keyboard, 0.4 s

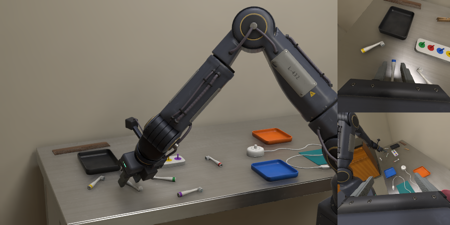R 569 312 1442, -89 45 -10, -5 13 99, 110. L -99 591 1254, -38 77 51, 80 0 60, 36. Camera 610, 0 31 95, 100 -1 0

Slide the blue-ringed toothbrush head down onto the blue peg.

L> f2 x36
